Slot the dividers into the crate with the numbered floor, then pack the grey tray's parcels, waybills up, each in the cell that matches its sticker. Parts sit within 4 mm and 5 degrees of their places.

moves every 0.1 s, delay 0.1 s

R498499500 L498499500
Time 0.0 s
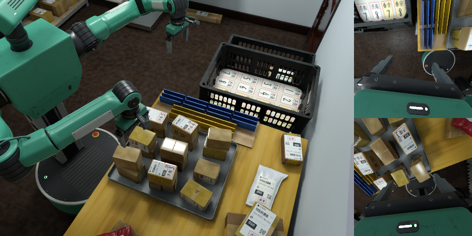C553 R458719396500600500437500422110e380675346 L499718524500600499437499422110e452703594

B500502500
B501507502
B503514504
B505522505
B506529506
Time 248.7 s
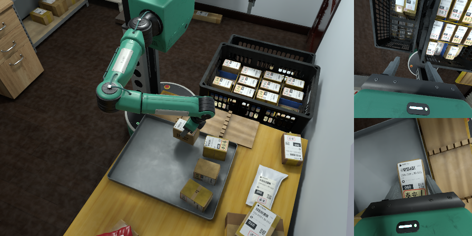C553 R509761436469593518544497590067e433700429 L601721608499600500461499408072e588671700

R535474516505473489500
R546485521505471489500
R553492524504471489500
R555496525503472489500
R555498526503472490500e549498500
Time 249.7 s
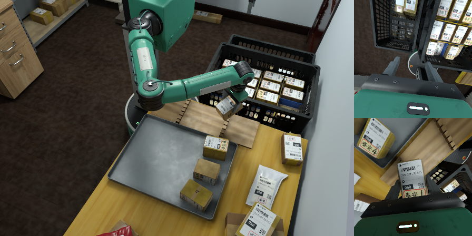C553 R560750459490599507442489581067e476699429 L601722608499600500461499408072e588670700

R555497525498472492500
R555497525497472492500
R555497525497471492500
R555498524496471492500
R555498524495471493500
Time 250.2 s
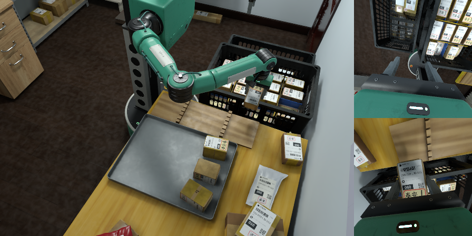C553 R591749473503600501407502537067e503698439 L601721608499600500461499408072e588671700

R556497525494471493500
R556496525493471493500
R555497524493471494500
R555497524492472494500
R554499523491472494500
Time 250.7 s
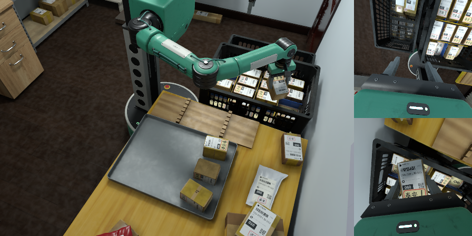C553 R623748487515599495403514480067e527697457 L601722608499600500461499408072e588671700

R552503522490471495500
R547514519489471496500
R538528515489471496500
R526542509489474496500
R514551503490478496500
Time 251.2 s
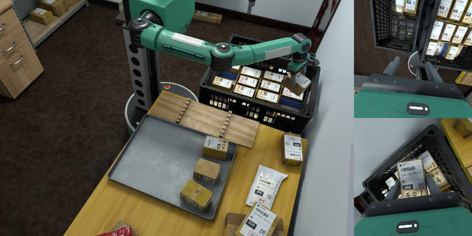C553 R650754499527596489430512430067e545700482 L601722608499600500461499408072e588671700

R505553499492481497500
R500547497493485498500
R498535498495490499500
R498522499497494499500
R498511499498496499500
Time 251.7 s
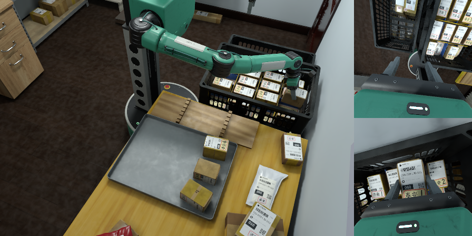C553 R655780500535593485457502410067e546713486 L601722608499600500461499408072e588671700

R498504499
R498500499
hold
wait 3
R498498499
R497498498
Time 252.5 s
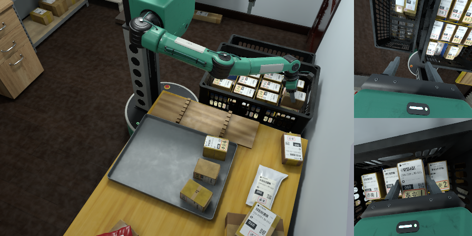C553 R655784500536592485461500408067e546715486 L601722608499600500461499408072e588671700

hold
hold
hold
R499505500
R499513499499501500500
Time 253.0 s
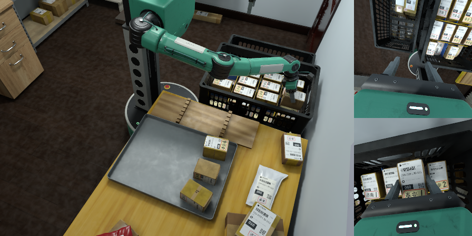C553 R655784499536592485461501408067e545715486 L601722608499600500461499408072e588671700

R499520500
R498523500
R498522500
R498518500500500499500
R498513500
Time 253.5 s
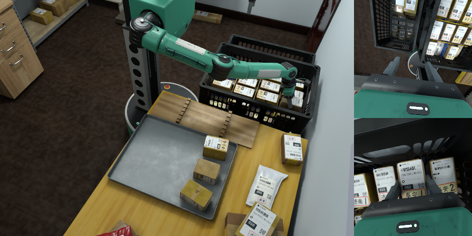C553 R655797499536592484460500409067e546722491 L601722608499600500461499408072e588671700

R498510500
R498505500
hold
hold
R499499500500500500510
R499499500500500500504
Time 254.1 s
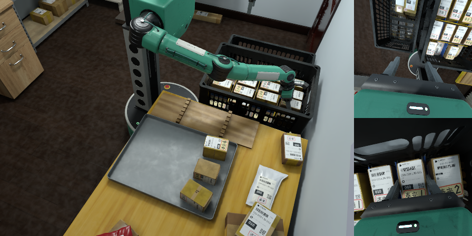C553 R655800499536592484460500408067e546724492 L601722608499600500461499408072e588671700

R498499500
hold
R498493499
R498484500
R498474500
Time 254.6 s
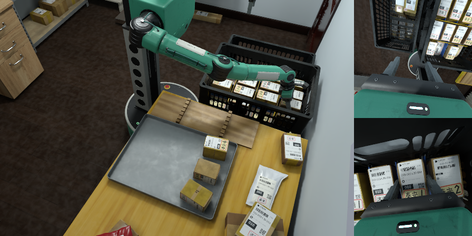C553 R655800499536592484460500408071e546724492 L601722608499600500461499408072e588671700

R498466500501501500500
R497457499504507500500
R496450499507517499500
R492449495510524499500
R485454488512528499500
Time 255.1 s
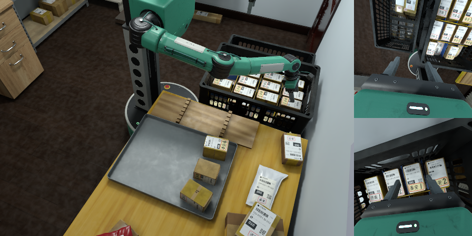C553 R654779499535592484448505415071e545713485 L601722608499600500461499408072e588671700

R476462478512530499500
R467473469511530499500
R460485463511528499500
R455494459510526500500
R453499457509525500500
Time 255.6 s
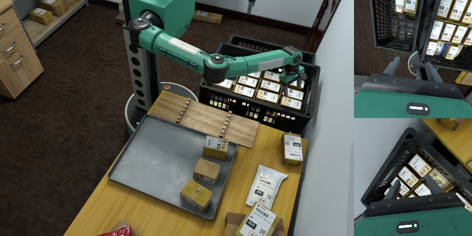C553 R640761486530595487412522457071e534703465 L601722608499600500461499408072e588671700

R453500457508524500500
R453500457508524501500
R453500457508525501500
R454500457508525501500
R454500457507525501500
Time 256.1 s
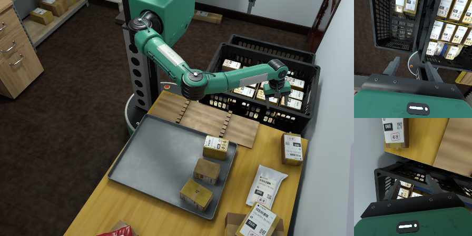C553 R612761460524597490404525512071e506704441 L601722608499600499461499408072e588671700

R454499457506525501500
R454499458506525501500
R454499458506525501500
R454499458506525501500
R454499458506525501500
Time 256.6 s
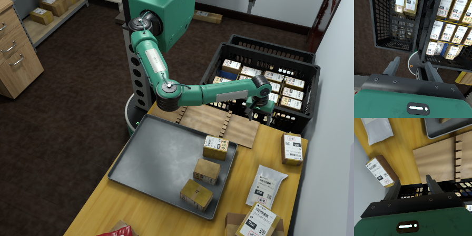C553 R589761439519598492418520554071e486705432 L601721608499600500461499408072e588671700

R455499458505525502500
R455499458505525502500e465497494
R455499458505525502500e466495495
R454498458504525502500
R454498458504525502500
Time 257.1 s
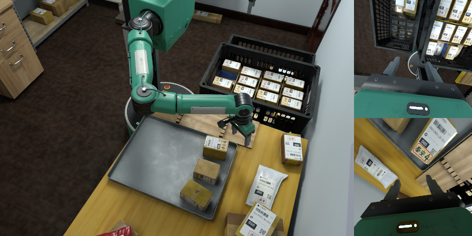C553 R564761415513599495453511588071e464704427 L601721608499600500461499408072e588671700

R455497458503525501500
R454499458503526502500
R455499459503526503500
R455499459503525503500e481496502
R455499459502525502500
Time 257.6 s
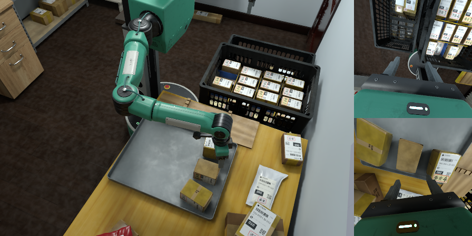C553 R538760391507600497501503600071e448704427 L601721608499600500461499408072e588672700

R455499459502526502500
R458503463502524503500
R465507469501522503500
R476510478500518502500
R487511488500512502500
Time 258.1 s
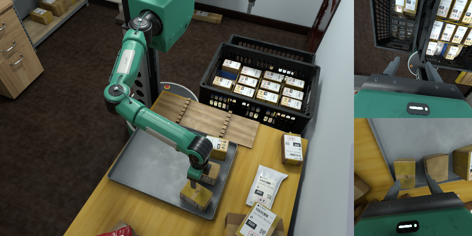C553 R515762370502600500547499588071e441703428 L601721607499600500461499408072e588671700

R494508496500506501500
R498503500500503500500
R499500501
hold
hold
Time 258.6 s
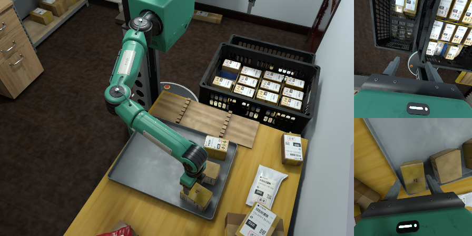C553 R512766367500600500558499582071e441704428 L601721607499600500461499408072e588671700

hold
hold
R500498502
R501498503
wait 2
R500506501499500500518
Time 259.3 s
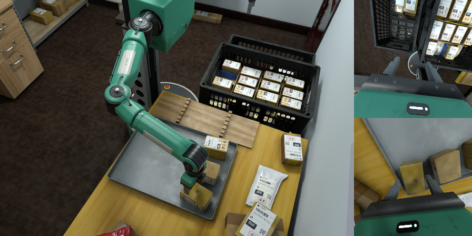C553 R512766367500600500557499582071e441704428 L601721607499600500461499408072e588671700

R500513502
R500518502
R499521501
R499523501
R500521501
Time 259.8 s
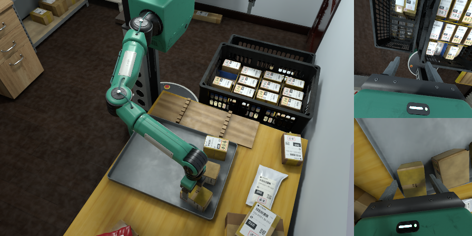C553 R512776367500600500557500582089e442707428 L601721607499600500461499408072e588671700

R500516501
R499511501
R499505501
hold
hold
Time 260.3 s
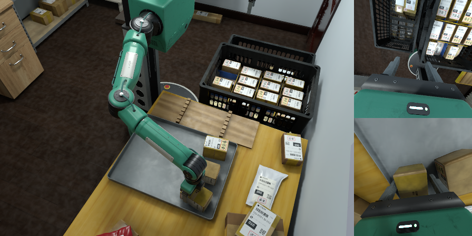C553 R512783367500600500557500582089e443709428 L601721607499600500461499408072e588671700

R500499501499499500496 L500500501500500500510
hold
R499499501500500500496
R499498501 L499499501
R500498501500500500496
hold
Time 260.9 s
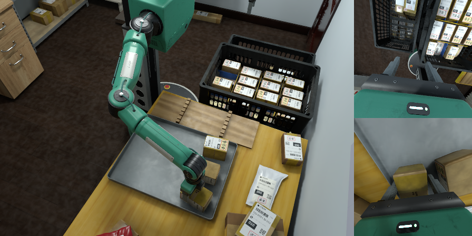C553 R512783367500600499557501582078e443709428 L601721607499600500461500408081e588670700

R500499501500500500496
hold
R499499501500500500496
hold
R499497501
R499490501
R500480501
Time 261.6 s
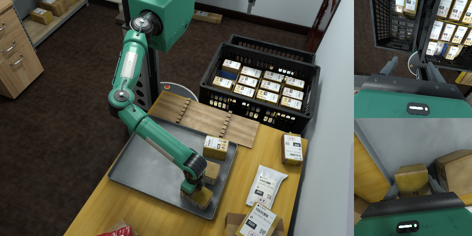C553 R512783367500600499557501582074e443709428 L601721607499600500461500408082e588670700

R500467501
R501458503500498499506e497485499
R507458514502488498500e496487500
R514462526504478496500e496492500
R521470538505472494500e496494500
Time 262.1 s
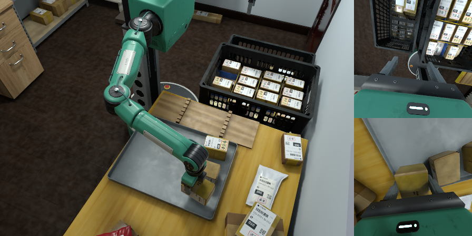C553 R513766370502600501550499587074e440704428 L601721607499600500461500408082e588670700

R526478547505470493500
R529482551504470492500
R530483553503470491500
R530484554503470490500
R530484554503471490500
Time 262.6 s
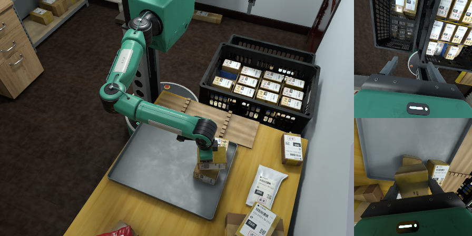C553 R530753397513598512489489599074e438702428 L601721607499600500461500408082e588670699

R529484554502471489500
R530484553501471488500
R530484554500471488500e513499498
R530485554500471487500e515499498 L499498500499500500500
R530484553499472486500e518500498 L499492495496502503500
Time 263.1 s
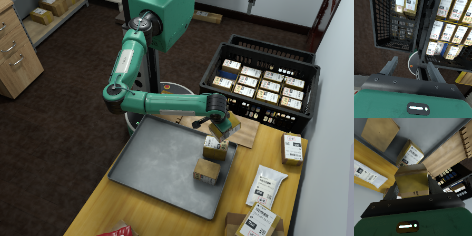C553 R545745424522595522441495581074e441702427 L601721607499600500461500408082e588670699

R530484553499473486500e520501498 L498485487493504506500
R530483553498473485500 L497482470491505508500
R530483553498473485500 L497483453489506509500
R529484552497473484500 L498487442488507509500
R529484552496474483500 L499491438488506509500e522485458
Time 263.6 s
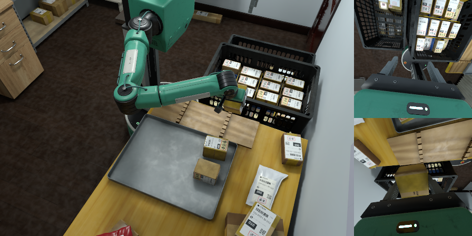C553 R562737453532589533410518539074e453703427 L600714594487598487455482413082e592666693

R528484552496475483500 L499492437488506508500e521487456
R528483552496475482500 L499492437488506507500e521493455
R529483553495475482500 L499493436487505507500e520499454
R529483552494476481500e538502506 L499494436487505507500e519503454
R528485551493477480500 L499494437487505507500e518507453
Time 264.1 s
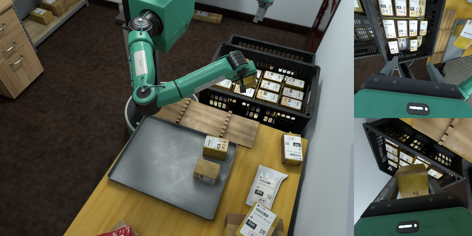C553 R579728482541580544414549490074e471705428 L600710559470590468450457425082e603661669

R526487549493478481500 L499495439487505507500e517512454
R521493541494481483500 L499499447487504507500e515518461
R516499531495485485500 L499504457488503506500e513522469
R509505519497490489500 L498508472490503504500e510522481
R503507509498494494500 L498509487492502503500e506516493
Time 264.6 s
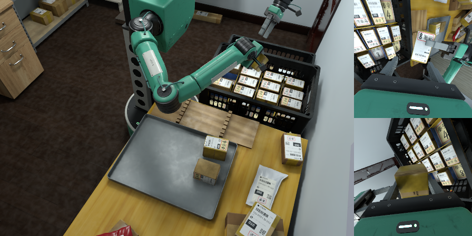C553 R592724505548571551446570454074e488707432 L600709528455576452452435442082e612668646

R500505504499497497500 L499506496e503510498
L499502500
hold
hold
hold
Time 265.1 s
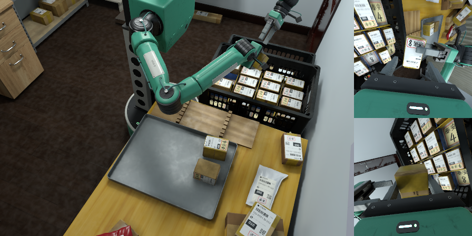C553 R594726508549569552453572449074e489710433 L600712524452571448453430447082e613672645

hold
R499499500 L500500502
hold
R499500500
hold
hold
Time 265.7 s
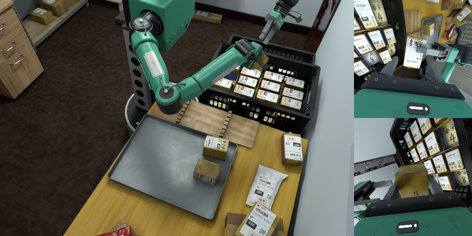C553 R594727507549570552453572449074e489710433 L600712525452571448453430447082e613672645

L495504497499501501500
L491509492499502501500
L488513489
L487514488500501500500
L487515488
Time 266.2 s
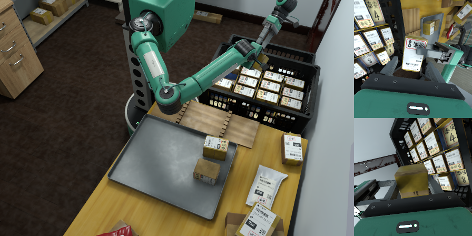C553 R594727507549570552453572449074e489710433 L596717521451570449452429449082e614674642

L488515489e502505487
L490512492e501502489
L493508495
L495504498
hold
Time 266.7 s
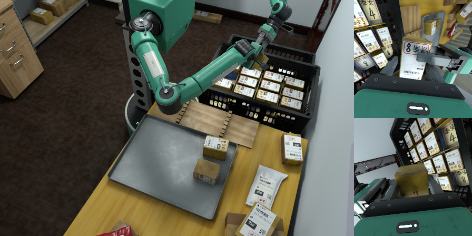C553 R594727507549569552453572449074e489710433 L592723516450570449452429449082e615676636

hold
hold
L500499500500500500496
hold
L499499501500500500496
hold
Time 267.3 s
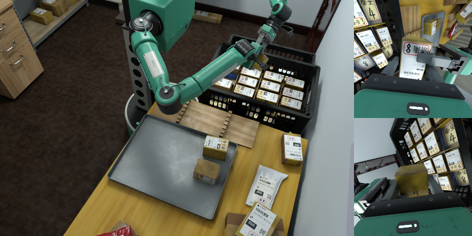C553 R594727507549569552453572449074e489710433 L592724515450570449452429449074e615676636

R499498501 L499499501499500500496
hold
L499499501500500500496
hold
L499499501500500500496
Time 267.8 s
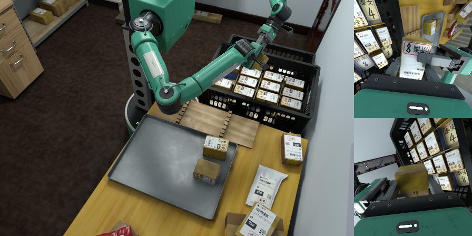C553 R594727507549570552453572449074e489710433 L592724516450570449452428449066e615676636

hold
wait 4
R499499501500500500515
hold
hold
L499499500500500500506
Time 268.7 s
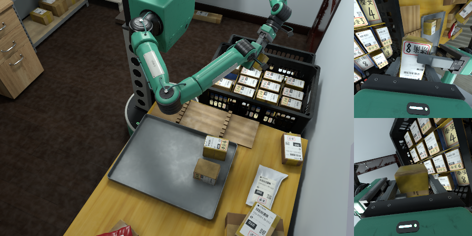C553 R594727507549570552452572449089e489710433 L592724516450570449452428449065e615676636

R496496498
R492490493
R488482489 L499496502499502498500
R485475485501501501500 L498490502498505495500
R485471484502506506500 L497489504496509492500
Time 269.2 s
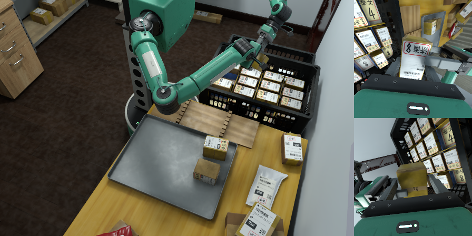C553 R591723504549570552453572449089e485708432 L592723516450570449451429450065e615676636

R487470485505514513500 L496493508495514488500
R488478481507520518500 L496500513494518484500e499496503
R484493473507522520500 L494507516493521482500
R478507465506523520500 L491513517493522482500
R475516460506523519500 L491516517494523482500
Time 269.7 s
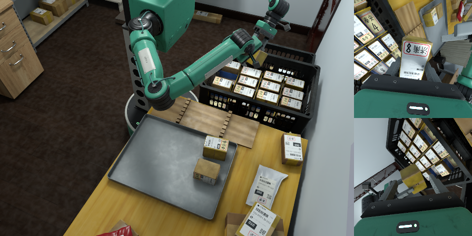C553 R583711493544577547425560473089e479699429 L590722521456577455423441475065e614674638

R474520457505524518500e470498495 L492516518494524482500e500502504
R473522456505525518500e470496496 L492516518495525483500
R473522456504525518500 L492515518496525484500
R474523456503525517500 L492516518496525484500
R474523456503526516500 L492516519496526485500
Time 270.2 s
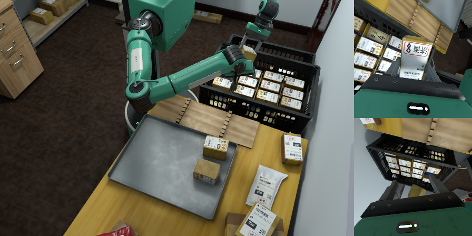C553 R568722469535586537407530520089e462698427 L585732530465587465407471521065e615676641

R473522456502527516500 L492515518497527486500
R473522456501527515500 L492515518498527486500e500501500
R474522456501527514500 L492516518499527487500
R473521456500528513500 L492515518499527487500
R474521456499529513500e485500500 L492516518499528488500
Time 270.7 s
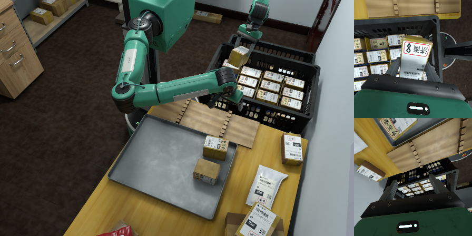C553 R554736443524593526425501566089e449700427 L581742540475594476426497567065e615678643

R474522457499529512500e488499501 L492515519500528489500
R474521457498528511500e489500501 L492515519501528489500
R473521456498529511500 L492515518502529490500
R473521456497529510500 L492515518502529491500
R474522457496529509500 L493517518503529491500e501502494
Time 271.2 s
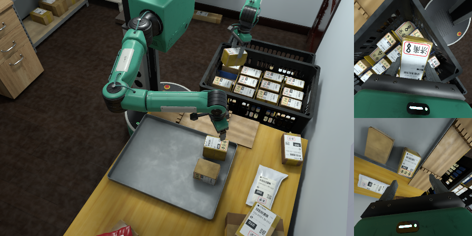C553 R539748418513598514473490596089e440700428 L577751549486598487473509596065e615680642

R475522458495529509500 L493521518503529492500e501502493
R478522463495527507500 L494530515503527493500
R482523471496523506500 L496543512504523495500
R487520480496517504500 L497547507503517496500
R494516490497511502500 L499543503502511497500e503522484
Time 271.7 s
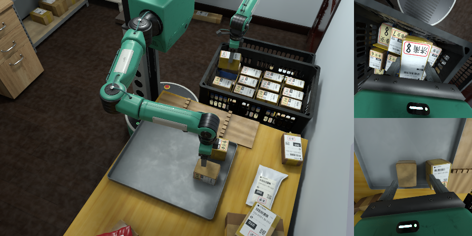C553 R526762396502600503527496596089e438702428 L573767557496600498526503597065e617685637

R497510498498506501500 L499533502501507498500e502515488
R499503500 L500521502500504499500
R499499501 L500511502500502500500
R500498502500500500500
L499500501
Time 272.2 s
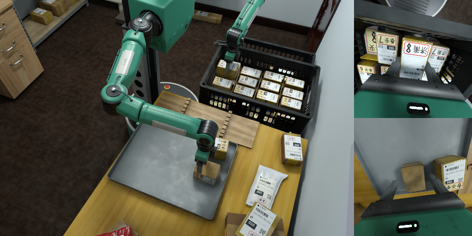C553 R524767393500600500537500593089e438704428 L573784558499600501539500592065e617693632

L499499501500500500500
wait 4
R499498502
hold
R500498502
hold
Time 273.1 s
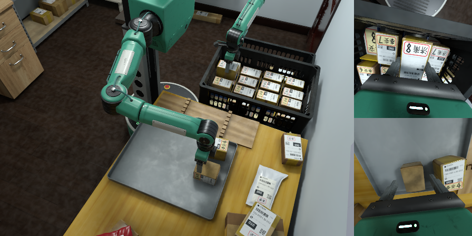C553 R524767394500600500537500593089e438704428 L573784558499600501539500592065e617693631

hold
R499505501 L500506501
R499513501 L500514501
R500519501 L500520501
R500521501e506501499 L500523501
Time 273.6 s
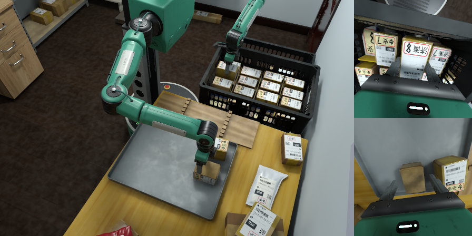C553 R524770394500600500537500593089e438705428 L573787558499600501539500592065e617696631

R500521501e504502500 L500522501
R500520501 L500518501
R499517501 L499514502
R499511501 L499510501500501500500
R500505501 L500505501
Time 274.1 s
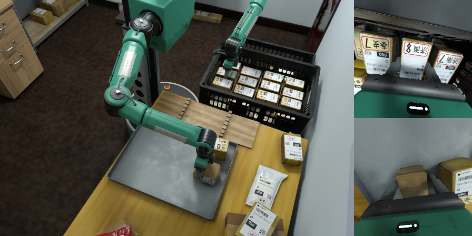C553 R524782393500600500537500593089e440707428 L574799558499600501539500592065e617703629

hold
L500500501
hold
hold
R499499501500500500496 L500500501500500500510
L500500501500500500504
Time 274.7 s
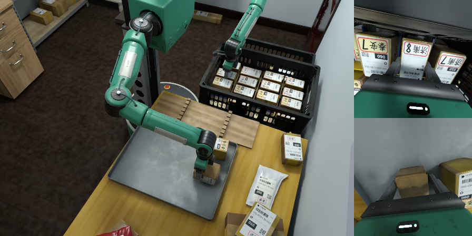C553 R524783393500600500537500593087e440707428 L574800558499600501539499592065e617704628

R500499502500500500496
R500498502
R500498501499500500496
hold
R499499501500500500496
